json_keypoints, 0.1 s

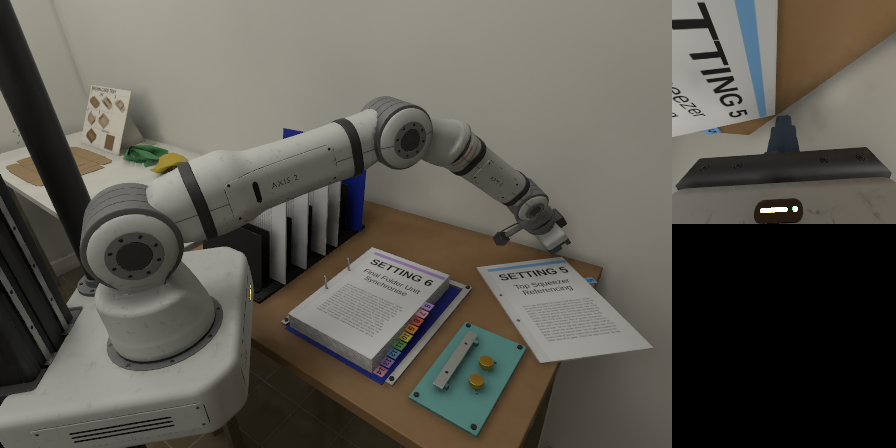R 868 270 25, 59 25 -77, -11 97 23, 0. Base. Camera 280 -510 609, 8 87 -49, 99 -14 -8
{"arm": {"points": [796.5, 239.7, 116.7, 868.6, 260.2, 22.4, 866.5, 279.5, 27.1]}, "base": [0.0, 0.0, 0.000]}

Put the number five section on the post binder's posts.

{"arm": {"points": [798.8, 216.8, 147.6, 862.8, 236.9, 47.6, 863.8, 255.9, 54.0]}, "base": [0.3, 0.0, 0.000]}
